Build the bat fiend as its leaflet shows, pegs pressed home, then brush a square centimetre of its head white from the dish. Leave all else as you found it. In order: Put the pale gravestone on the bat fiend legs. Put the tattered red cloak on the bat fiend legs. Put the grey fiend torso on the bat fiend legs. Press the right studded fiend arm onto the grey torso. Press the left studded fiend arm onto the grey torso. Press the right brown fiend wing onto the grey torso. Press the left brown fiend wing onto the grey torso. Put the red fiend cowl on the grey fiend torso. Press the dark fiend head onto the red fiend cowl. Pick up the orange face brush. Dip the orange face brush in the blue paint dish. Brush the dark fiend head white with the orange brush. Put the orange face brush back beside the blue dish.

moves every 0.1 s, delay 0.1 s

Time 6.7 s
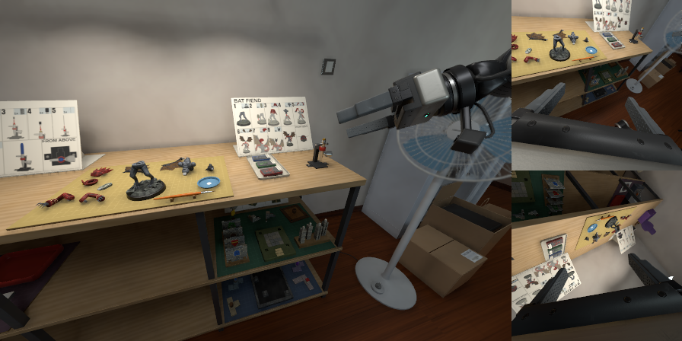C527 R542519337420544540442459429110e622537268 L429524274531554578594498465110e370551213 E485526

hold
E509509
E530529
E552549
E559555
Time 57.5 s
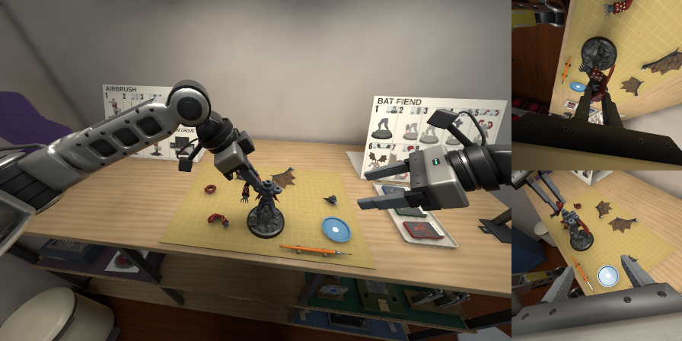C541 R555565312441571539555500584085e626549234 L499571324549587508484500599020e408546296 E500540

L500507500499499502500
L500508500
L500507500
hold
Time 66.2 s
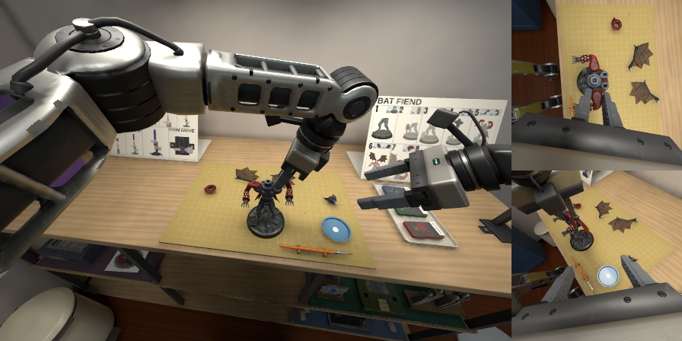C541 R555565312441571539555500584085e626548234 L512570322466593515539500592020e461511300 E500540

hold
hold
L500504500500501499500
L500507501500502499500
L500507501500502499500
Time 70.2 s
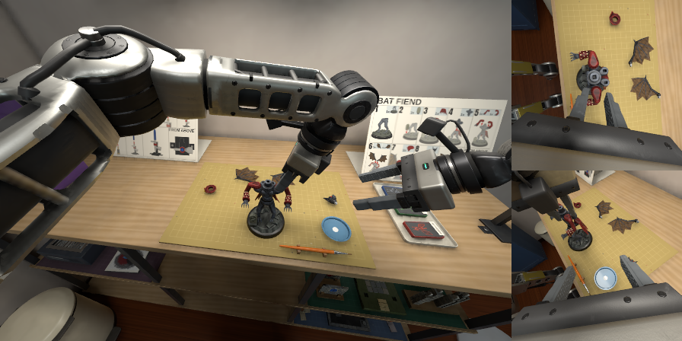C541 R554571315439569538551499586082e626547235 L514571322468594515543500590029e460512301 E500540

R495520519502495498500e487539522 L499489499497505495500
R489525527502492494500e477549537 L491496502495509490500
R483528535502489491500e470543549 L481502505494513485500
R477528541502486487500 L472507507494515481500
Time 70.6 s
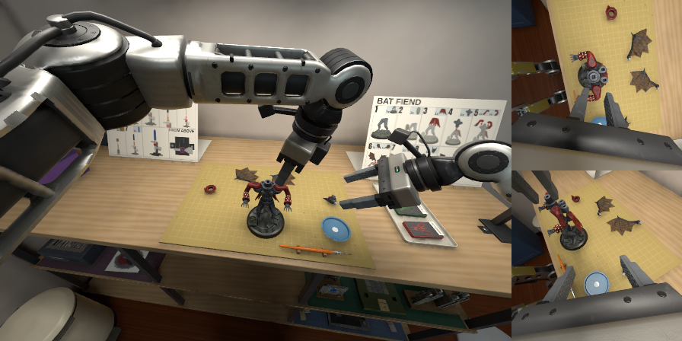C541 R552580324438571534543494590082e621560246 L512567322479597513550499586029e452511302 E500540

R474527544501484484500 L467509507494516479540
R472524546500483481500 L461510507496517478540e425524492
R472521546500483479500 L456510506499517478540e422526481
R473518544499482478500 L452507504503516478526e423527470
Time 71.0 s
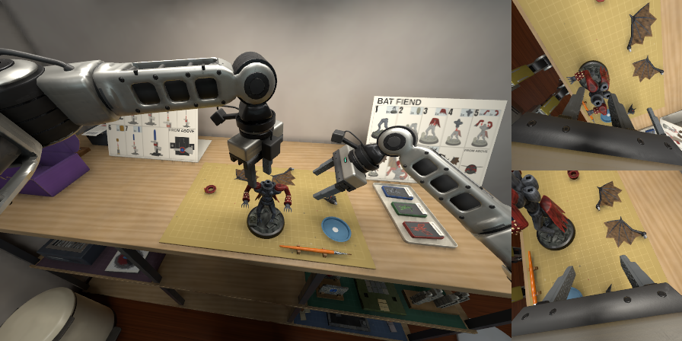C541 R541592343449583521518486597082e604569272 L499570325511599507568487572059e423519302 E500540

R474515541498482478500 L450504504506515478500
R477511536497484478500 L449500502509514480500
R481509531497485479500 L449497500512512482500
R486506524497487481500 L452492498514511484500
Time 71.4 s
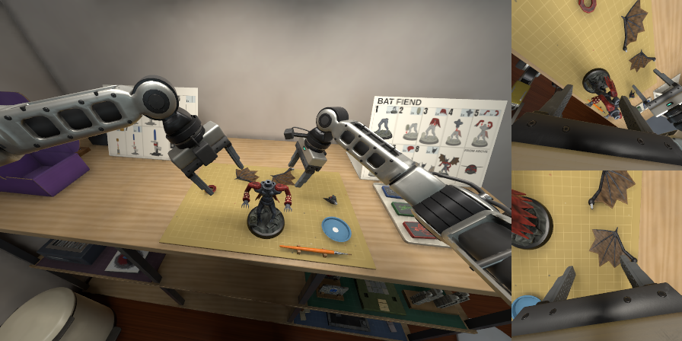C541 R530598360475596507487489599082e579560295 L478572327544589509574459553085e392531286 E500540

R492504515497489484500 L455488496517510486500
R497502508498493489500 L464488495516508489500
R500502503500497494500 L476490495512506493500
L488494497507503497500
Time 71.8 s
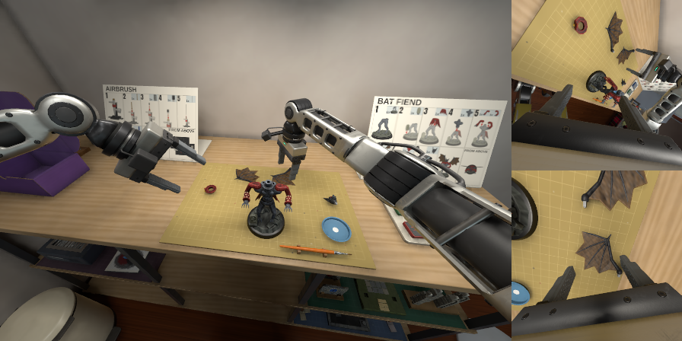C541 R526600368498600500469499595082e559549303 L459567325564574520568433530085e375536262 E500540

R500501501500500500500 L495497498503501499500
hold
hold
hold
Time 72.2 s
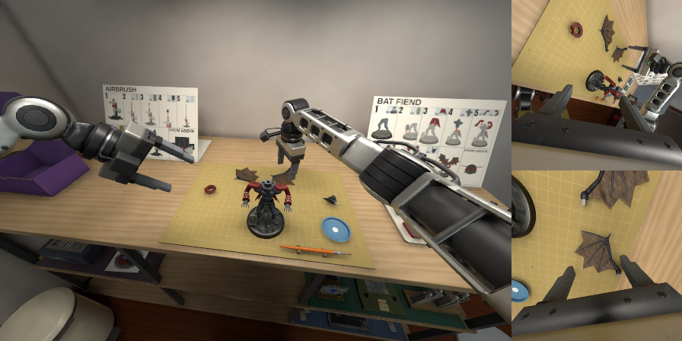C541 R525600368499600500468500595082e558549303 L455566324567571523567429524085e372535256 E500540

hold
R501507500
R501513500
R501519500
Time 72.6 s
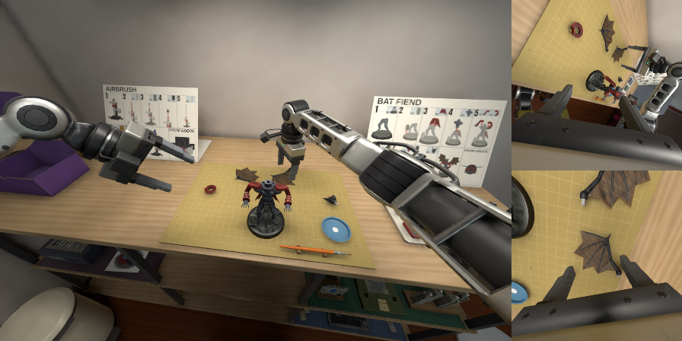C541 R526602368499600500468500595082e558550303 L455566324566571523567430524085e372535257 E500540

R500521500500499500500
R500519500
R500513500500500500500
R500508500
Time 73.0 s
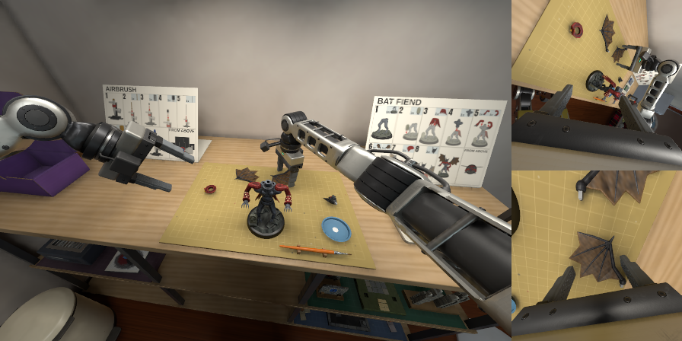C541 R526610368499600500467500595082e556553303 L455566324566571523567430524085e372535257 E500540

hold
R500501500
R500500500500500500460
R500500500500500500460
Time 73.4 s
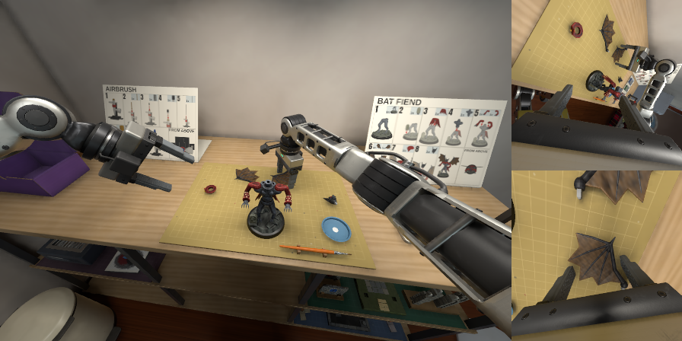C541 R526612368499600500468500595079e555553302 L455566324566571523567430524085e372535257 E500540

R499500500500500500460
R499500500500500500490
R500500500500500500490
R500500500500500500490
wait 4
R500492500
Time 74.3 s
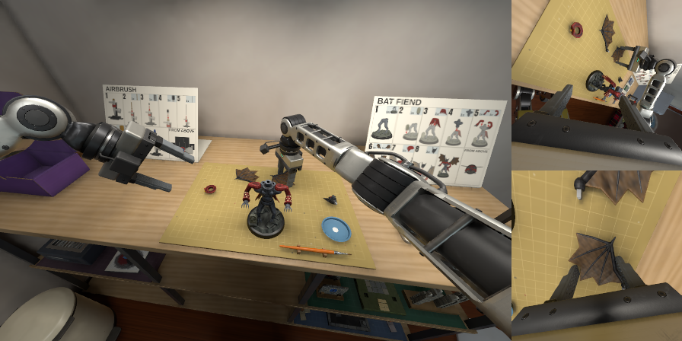C541 R526612368499600500468500595066e555553302 L455566324566571523567430524085e372535257 E500540

R500482500501500500500
R500472501503500502500
R499466500506500505500
R496462499511502509500
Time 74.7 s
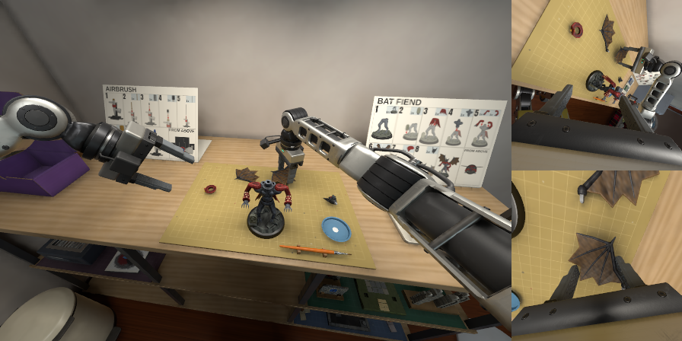C541 R526605368498600502468498595066e559552303 L455566324567571523567430524085e372535257 E500540

R494460498516503512500
R492461496518505514500e540509487
R490462493519508516500e537510485
R487466490518510517500
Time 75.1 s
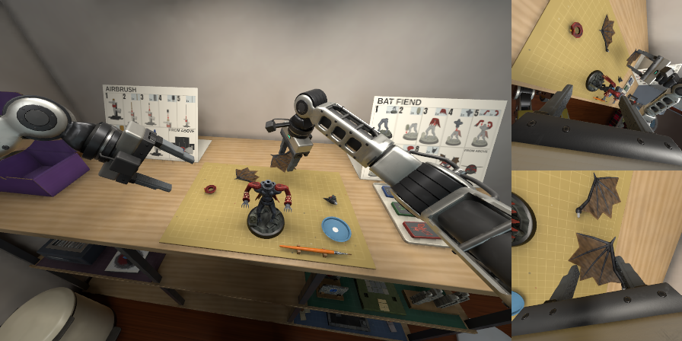C541 R523588368483596524475472593066e575554299 L455566324567571523567430524085e372535257 E500540

R486469489517512517500
R485473488515514517500
R485476486514516518500
R484480485513517517500
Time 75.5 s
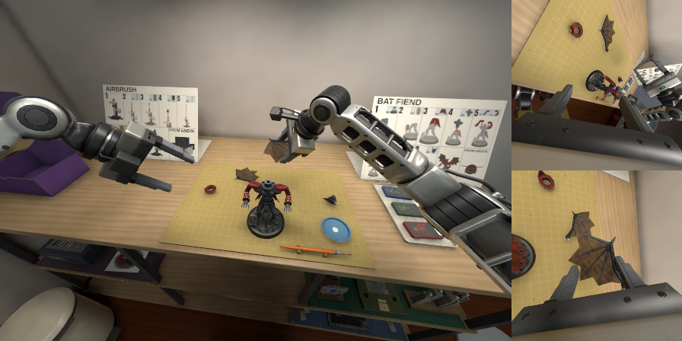C541 R518574363468579552502446584066e585561292 L455566324567571523567430524085e372535257 E500540

R483482485512518517500
R482484484511519517500
R483487483510519517500
R483490483510519517500
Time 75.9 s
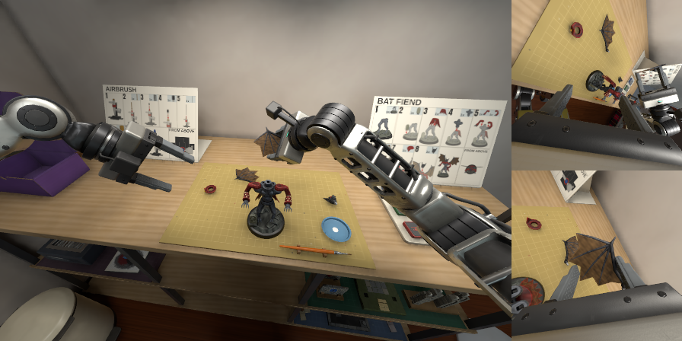C541 R511566356468559574538436567066e584569288 L455566324566571523567430524085e372535257 E500540

R482491482510520516500
R481493481510521515500
R482495481511521515500
R482497481512520515500
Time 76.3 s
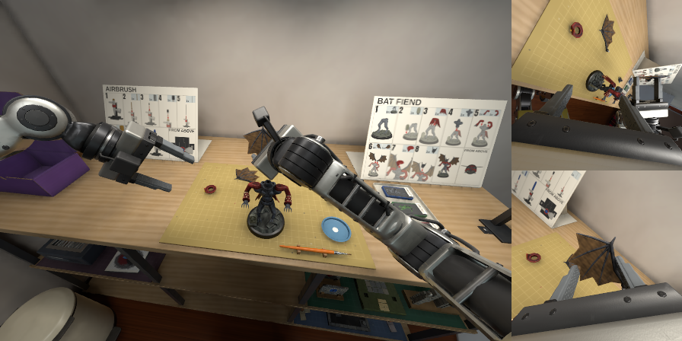C541 R503562348480540589569441542066e573579285 L455566324566571523567430524085e372535257 E500540

R482499480513520514500
R482501480515520513500
R482503480516519511500
R486505484516516509500
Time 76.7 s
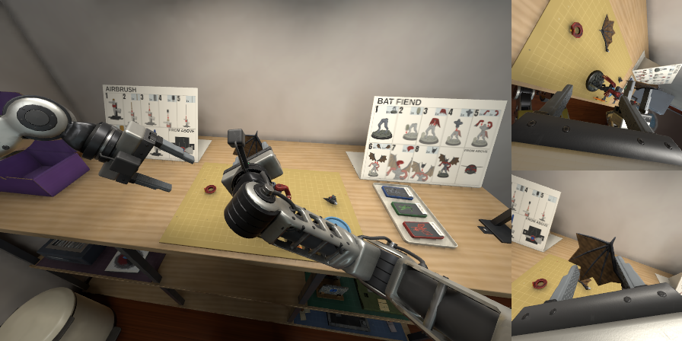C541 R495562339502520598588454508066e556588281 L455566324566571523567430524085e372535257 E500540

R491506489514512507500
R496505494509507504500e488507489
R498502498504503501500e493507490
R500501500
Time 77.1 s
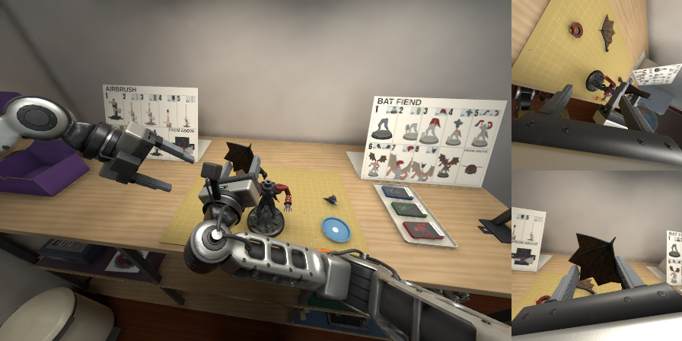C541 R490564334519502598592464483066e546591276 L455566324566571523567430524085e372535257 E500540

R501500500501500500500
hold
R500500500
hold
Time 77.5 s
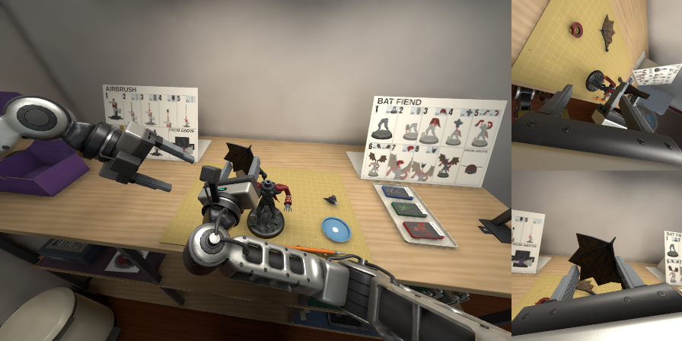C541 R490564334520500598592465482066e546592275 L455566324566571523567430524085e372535257 E500540

hold
R499504500501500500500
R499507500
R500508500501499500500
R500506500
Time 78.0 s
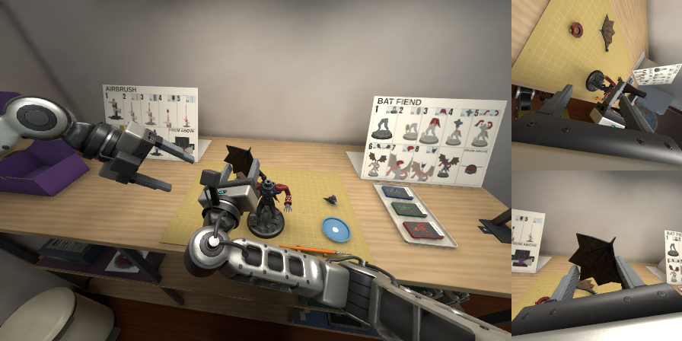C541 R490566334520499598592465481066e546592274 L455566324566571523567430524085e372535257 E500540

hold
R500501500
hold
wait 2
R500503500
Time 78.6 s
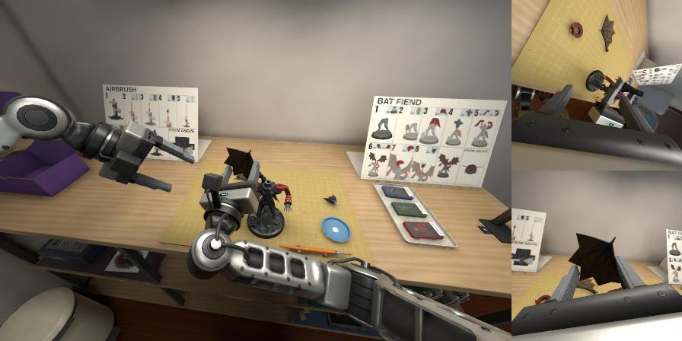C541 R490567334519499598592465482066e547593273 L455566324566571523567430524085e372535257 E500540

R500506500
R500507499
R500507500
R500506500
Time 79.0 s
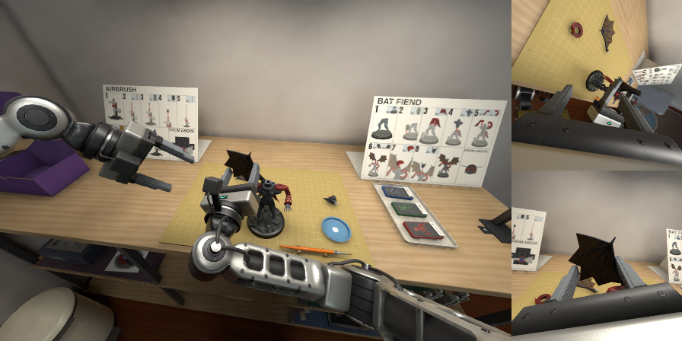C541 R490569334519498598592465482066e548593273 L455566324566571523567430524085e372535257 E500540

hold
R500503500
R500501500
R500500500
R500498500
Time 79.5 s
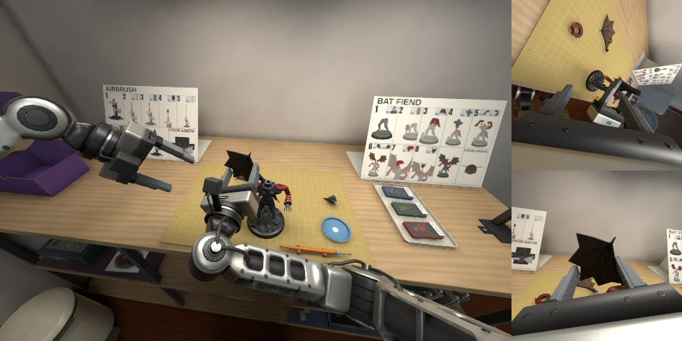C541 R490569334518498598592465482066e548594273 L455566324566571523567430524085e372535257 E500540

hold
hold
R500498499
hold
hold
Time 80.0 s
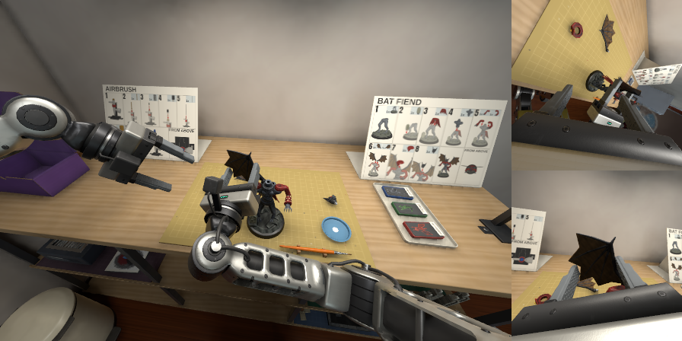C541 R490569334519498598592466482066e548594273 L455566324566571523567430524085e372535257 E500540

hold
hold
R500500500500501499510
hold
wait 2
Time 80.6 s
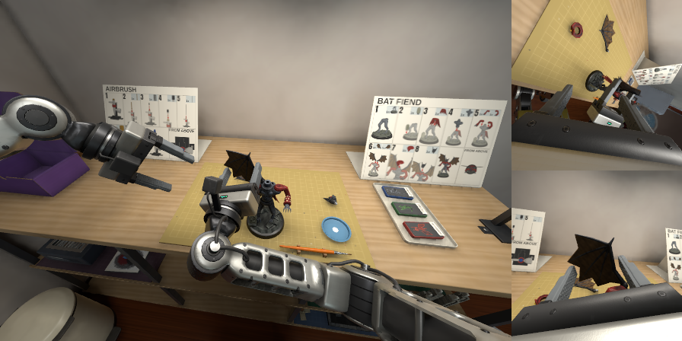C541 R490568334519498598592466481076e547594273 L455566324566571523567430524085e372535257 E500540

hold
hold
R498500492
R497500483
R496495477500499500500e493509485
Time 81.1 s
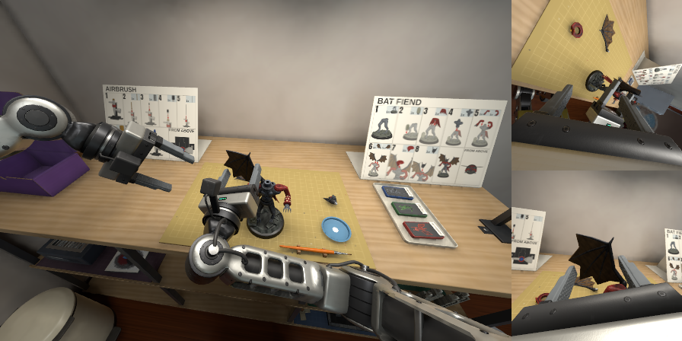C541 R490569331519498598592465481076e547594272 L455566324566571523567430524085e372535257 E500540

R497488477499498501500e492509483
R501484489493492505500
R505482503487484509509
R507483511485480510500
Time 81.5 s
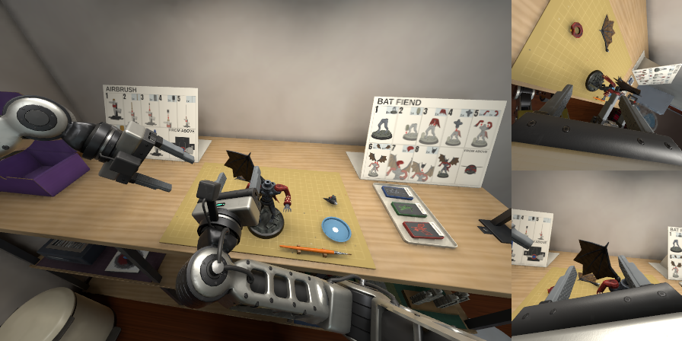C541 R489564325510506599595469492076e545597267 L455566324567571523567430524085e373535257 E500540

R508485513485479510500
R508486514486478509500e521495511
R510486513486477509500e523492514
R512486512486476508500
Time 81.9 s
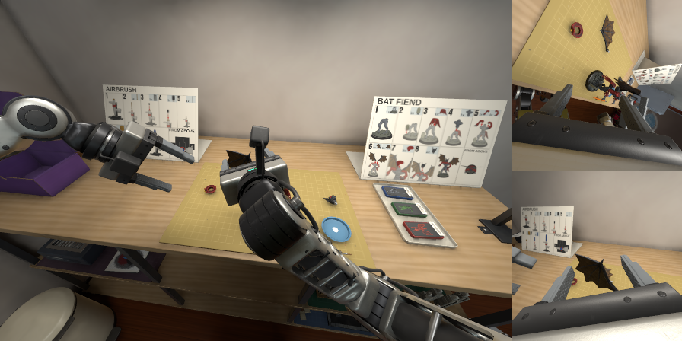C541 R493557331477527593595485528085e552596270 L455566324567571523567430524085e372535257 E500540

R514486511486476507500
R518487511486476505500
R523489510487475504500
R531490507487475502500
